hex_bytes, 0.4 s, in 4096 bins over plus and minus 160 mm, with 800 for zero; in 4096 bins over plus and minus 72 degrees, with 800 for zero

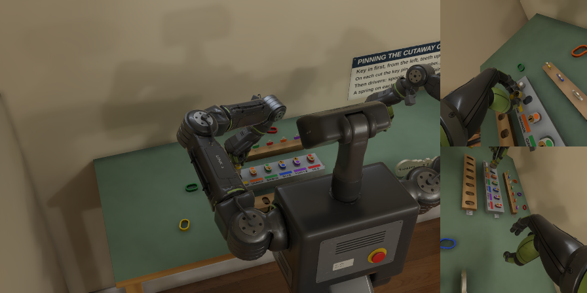R 451 1044 1383, 0 100 0, -95 0 32, 50, tips 15 14 124, 24 79 125, 6 79 125, -10 40 66, -22 39 59. L 12 1105 1291, -1 100 -1, 96 1 27, 14, tips 15 -32 124, 24 -61 125, 6 -62 125, -10 -43 56, -22 -42 51. Base. Camera 1998, -2 63 78, 100 4 0

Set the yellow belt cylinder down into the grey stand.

80080080080080080079780080080080080080080080080080080080080080080081A80E8AD8018057F8FF67F4801802800800800800800800800800800800800800800800800
